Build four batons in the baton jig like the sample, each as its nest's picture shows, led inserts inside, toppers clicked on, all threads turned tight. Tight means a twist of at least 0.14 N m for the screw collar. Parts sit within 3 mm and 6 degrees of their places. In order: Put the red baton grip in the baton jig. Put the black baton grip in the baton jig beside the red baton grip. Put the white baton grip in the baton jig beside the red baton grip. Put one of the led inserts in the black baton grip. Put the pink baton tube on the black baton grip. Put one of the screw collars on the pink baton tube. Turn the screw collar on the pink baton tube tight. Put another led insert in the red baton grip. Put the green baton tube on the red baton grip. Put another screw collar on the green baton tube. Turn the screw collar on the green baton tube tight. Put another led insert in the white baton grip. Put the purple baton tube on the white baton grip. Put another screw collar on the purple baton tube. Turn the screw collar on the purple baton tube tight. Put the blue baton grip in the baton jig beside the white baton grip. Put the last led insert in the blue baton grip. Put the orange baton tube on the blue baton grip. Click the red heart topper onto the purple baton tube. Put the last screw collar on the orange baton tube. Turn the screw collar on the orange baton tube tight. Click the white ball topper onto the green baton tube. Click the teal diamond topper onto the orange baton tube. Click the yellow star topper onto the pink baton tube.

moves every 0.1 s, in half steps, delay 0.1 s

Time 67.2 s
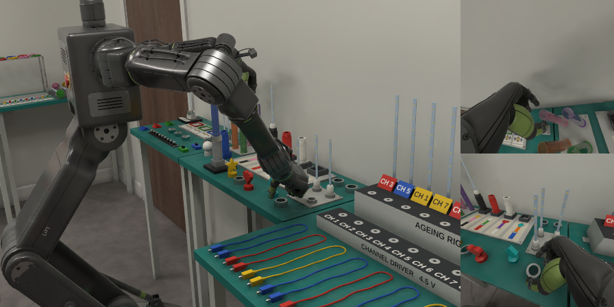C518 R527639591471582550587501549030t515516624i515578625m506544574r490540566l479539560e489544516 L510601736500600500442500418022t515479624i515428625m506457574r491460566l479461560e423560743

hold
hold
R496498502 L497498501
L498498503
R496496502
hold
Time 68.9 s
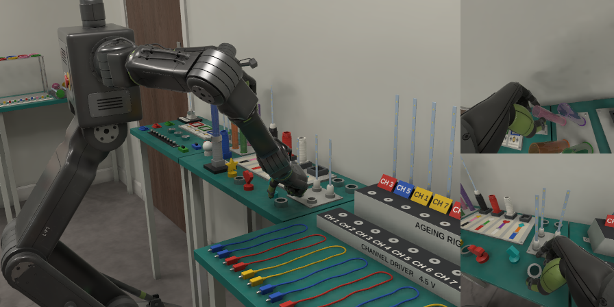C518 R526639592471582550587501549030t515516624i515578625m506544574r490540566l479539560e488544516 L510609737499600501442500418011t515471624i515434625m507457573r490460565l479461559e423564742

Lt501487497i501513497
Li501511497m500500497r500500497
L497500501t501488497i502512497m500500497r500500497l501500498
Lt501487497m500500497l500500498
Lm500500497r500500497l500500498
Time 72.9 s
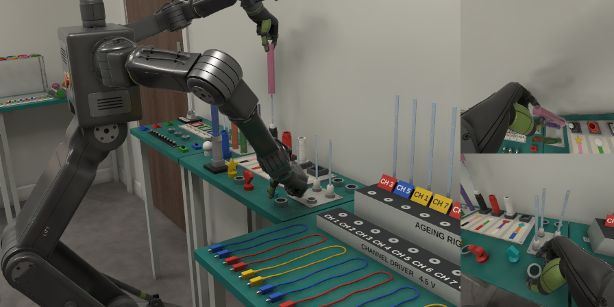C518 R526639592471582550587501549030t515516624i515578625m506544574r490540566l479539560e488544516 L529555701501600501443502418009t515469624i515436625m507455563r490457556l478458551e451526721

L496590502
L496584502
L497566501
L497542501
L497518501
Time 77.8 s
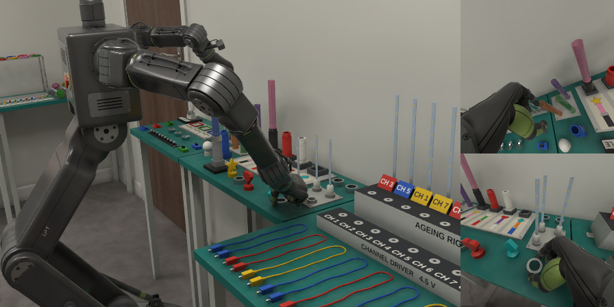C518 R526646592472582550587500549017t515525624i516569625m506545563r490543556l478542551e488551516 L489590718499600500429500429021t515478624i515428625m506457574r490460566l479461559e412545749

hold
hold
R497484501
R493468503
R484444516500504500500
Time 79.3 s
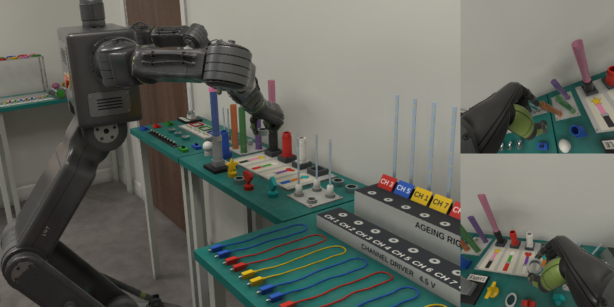C518 R517605630480582553594501533017t515525624i516569625m506545563r490543556l478542551e495541524 L489590718499600500429500429021t515478624i515428625m506457574r490460566l479461559e412545749

R509434603501508498500e548464599
R512438606501510498500e541462606
R516440606500510500500e531464609
R518444607500508500500e522466612
R520446609501508498500e513470611
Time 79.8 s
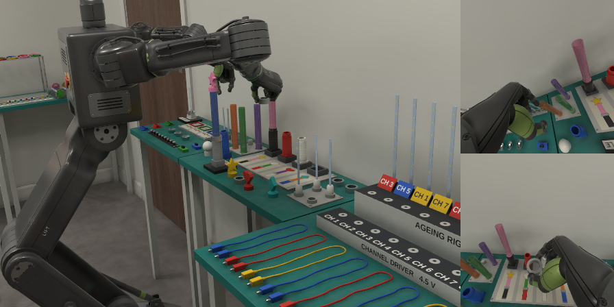C518 R521587662485583555597501524017t515525624i516569625m506545563r490543556l478542551e507532551 L489590718499600500429500429021t515478624i515428625m506457574r490460566l479461559e412545749

R524452609501508498500e505476613
R525460608500508500500e497484613
R522468601501508498500e490490605
R520482587501508498500
R514496561
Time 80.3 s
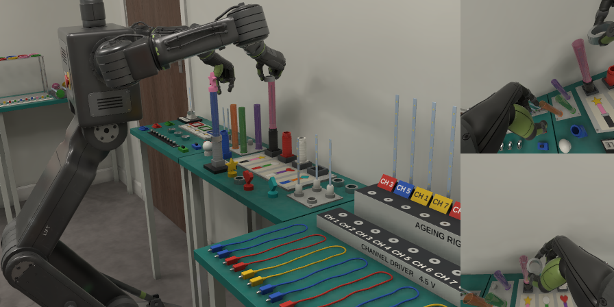C518 R528577692490583555598501517017t515525624i516569625m506545563r490543556l478542551e508526582 L489590718499600500429500429021t515478624i515428625m506457574r490460566l479461559e412545749

R508504535
R505504511
R501500498t502513497
hold
R498498496500502500500
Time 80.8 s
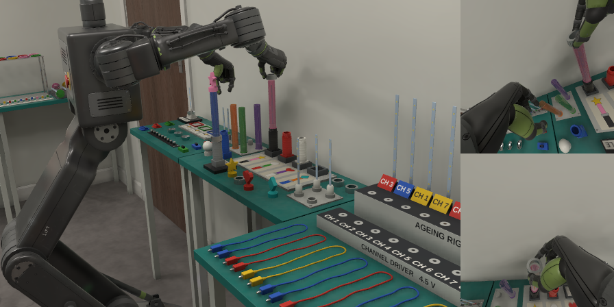C518 R530577699491582556599500516017t515525624i516569625m506545563r490543556l478542551e506527591 L489590718499600500429500429021t515478624i515428625m506457574r490460566l479461559e412545749

hold
hold
hold
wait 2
R499498494
hold
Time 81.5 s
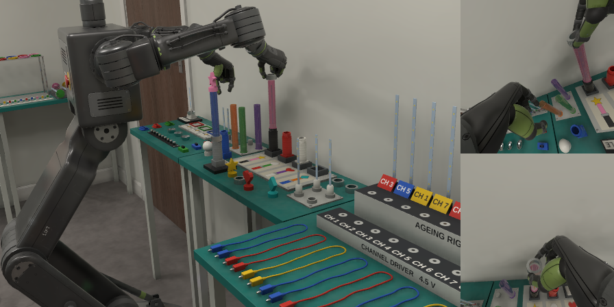C518 R530577699491583556599500515017t516525624i516569625m506545563r490543556l478542551e506527592 L489590718500600500429500429021t515478624i515428625m506457574r490460566l479461559e412545749

hold
hold
R498496499494500498500
R497494505481500496500
R495496511475500495500
R494500508476500496500
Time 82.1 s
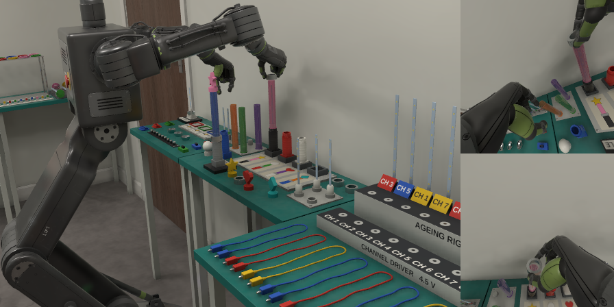C518 R530577699492586550599500515017t516525624i516569625m506545563r490543556l478542551e505526594 L489590718499600500429500429021t515478624i515428625m506457574r490460566l479461559e412545749

R496504502481500496500
R499506494490500498500
R501506488
R503504485
R501506488500500500500e501500498
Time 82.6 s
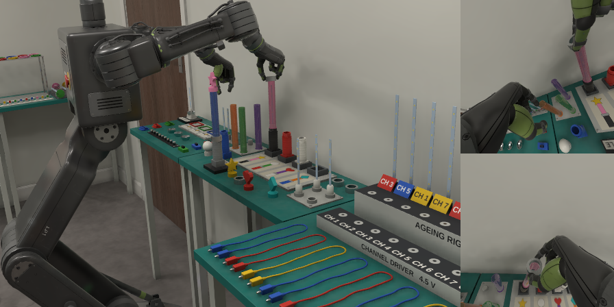C518 R529579699494593537599500515017t516525624i516569625m506545563r490543556l478542551e502524600 L489590718499600500429500429021t515478624i515428625m506457574r490460566l479461559e412545749

R499508494e499500502
R497506498509500501500e506508492
R498506496520500502500
R500508493524500504500
R501508496521500505500
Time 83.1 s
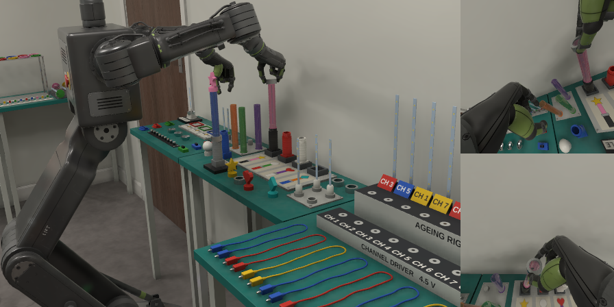C518 R530581699494590544599499515017t516525624i516569625m506545563r490543556l478542551e504526597 L489590718500600500429500429021t515478624i515428625m506457574r490460566l479461559e412544749

R499508497518500503500
R497508501513500502500
R497506501509500501500
R498502499
R499500497503500499500
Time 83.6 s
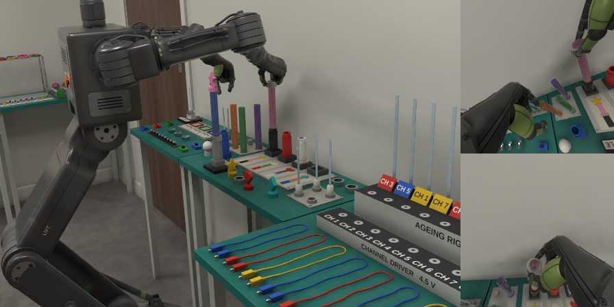C518 R530584699491582556599500515017t516525624i516569625m506545563r490543556l478542551e507531592 L489590718500600500429500429021t515478624i515428625m506457574r490460566l479461559e412545749

hold
R498498496
R498502496
R498516496e499504504
R498536496499500502500e500516507
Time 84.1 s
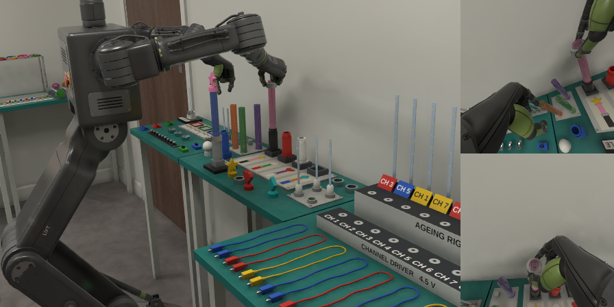C518 R529584699491582557599500515017t516525624i516569625m506545563r490543556l478542551e507532592 L489590718499600500429500429021t515478624i515428625m506457574r490460566l479461559e412545749

R498558496e502534508
R499576497e502546508
R499584497e500552510
R499586497e498556510 Le500500500
R498584496e496560509
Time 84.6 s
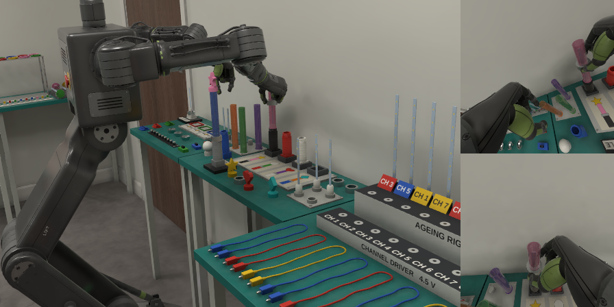C518 R529602699490582556599501516017t516525624i516569625m506545563r490543556l478542551e507541594 L489590718500600500429500429021t515478624i515428625m506457574r490460566l479461559e412545749

R498568496e495550511
R498546496t500513497e495532511
R499524497
hold
R499500497
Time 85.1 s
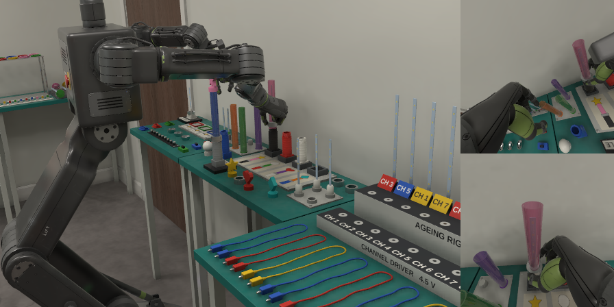C518 R529618699490582556599501516017t515525624i516569625m506545563r490543556l478542551e506551595 L489590718500600500429500429021t515478624i515428625m506457574r490460566l479461559e412545749

hold
hold
hold
R500500500
R500502500
R498506499
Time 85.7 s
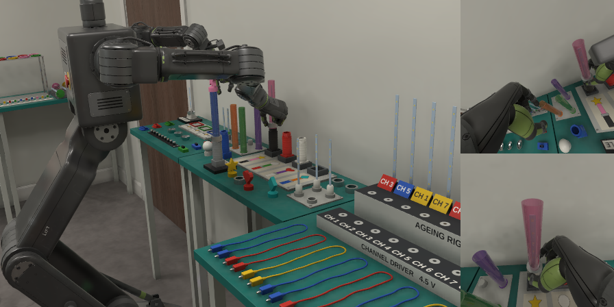C518 R529619699491582557599501515017t515525624i516569625m506545563r490543556l478542551e506552596 L489590718499600500429500429021t515478624i515428625m506457574r490460566l479461559e412545749

R499506497
R499506497
hold
hold
hold
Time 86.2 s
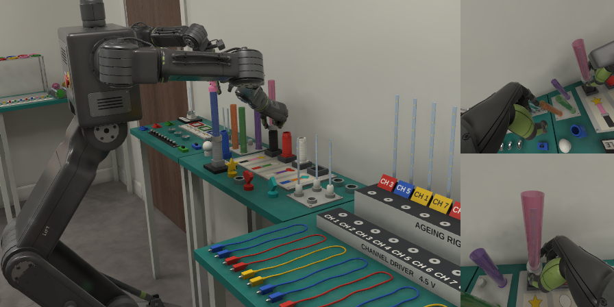C518 R530621699491582556599501516017t515525624i516569625m506545563r490543556l478542551e506554596 L489590718499600500429500429021t515478624i515428625m506457574r490460566l479461559e412545749

hold
hold
hold
R495498497500526500500
R492498497500548500500t501510498i501490498
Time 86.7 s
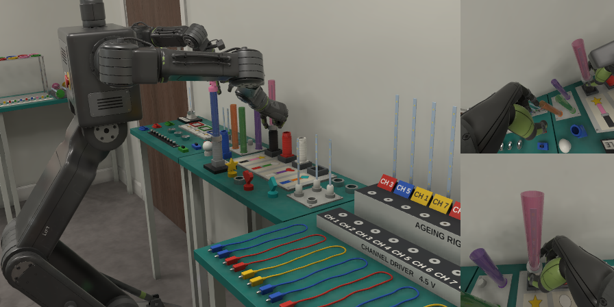C518 R530621699491582556599501516017t515525624i516569625m506545563r490543556l478542551e506553596 L489590718500600500429500429021t515478624i515428625m506457574r490460566l479461559e412545749

R493498500501536498500t500503499i500497499e486510531
R498498499501508498500t500499500i500501500
R504500498502466501500t500497500i500503500
R508502498502436501500e517484461
R507500497503442499500t500498500
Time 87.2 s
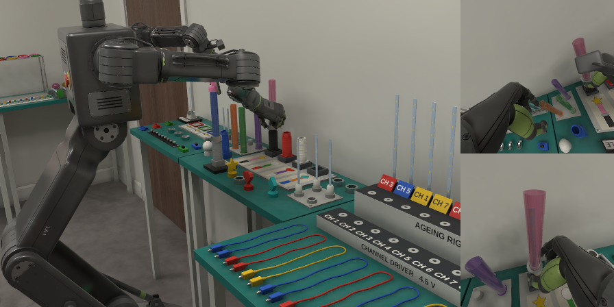C518 R529621699498582557600501503020t515523624i515572625m506545563r490543556l478542551e505555598 L489590718500600500429500429021t515478624i515428625m506457574r490460566l479461559e412545749

R503496499503460499500
R500496500500468500500
R500496500500472500500t500499500m500500502r500499501l500499501
R498498499500472500500r500499502e495458525
R497502498500472500500t501502500i500499500m500499509r500498507l501498506
